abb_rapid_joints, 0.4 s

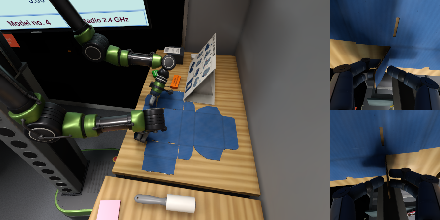R joints -6 5 84 43 -94 117, 418 -93 37, -38 6 -92, -20 -98 2, 9, tips 0 -11 125, 12 16 130, -12 15 131. L joints -4 17 67 39 -107 95, 462 131 32, -38 7 -92, -21 -98 0, 11, tips 0 13 127, 12 -14 130, -12 -17 132. Torso joints 780. Base. Camera 506 -600 750, 3 68 -73, 100 -5 0
T_ROB_R: MoveAbsJ [-6.5,4.6,84.1,43.5,-93.9,117.4], vmax, fine, tool0;
T_ROB_R: g_MoveTo 9.0;
T_ROB_R: Set_thumb [0.0,-10.5,125.1];
T_ROB_R: Set_index [11.5,15.9,129.5];
T_ROB_R: Set_middle [-11.5,15.4,130.8];
T_ROB_L: MoveAbsJ [-4.4,16.7,67.1,39.1,-107.2,94.8], vmax, fine, tool0;
T_ROB_L: g_MoveTo 11.1;
T_ROB_L: Set_thumb [0.0,12.9,126.9];
T_ROB_L: Set_index [11.5,-13.6,130.1];
T_ROB_L: Set_middle [-11.5,-17.0,132.2];
Set_torso [779.5];
Set_base [0.0,0.0,0.0];

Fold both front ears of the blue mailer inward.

T_ROB_R: MoveAbsJ [-9.7,-7.1,99.8,37.5,-79.9,109.0], vmax, fine, tool0;
T_ROB_R: g_MoveTo 14.6;
T_ROB_R: Set_thumb [0.0,-15.6,128.7];
T_ROB_R: Set_index [11.5,15.3,130.6];
T_ROB_R: Set_middle [-11.5,15.8,130.7];
T_ROB_L: MoveAbsJ [-3.6,3.4,87.8,39.7,-97.3,85.5], vmax, fine, tool0;
T_ROB_L: g_MoveTo 14.2;
T_ROB_L: Set_thumb [0.0,16.0,128.8];
T_ROB_L: Set_index [11.5,-15.4,130.4];
T_ROB_L: Set_middle [-11.5,-16.2,131.0];
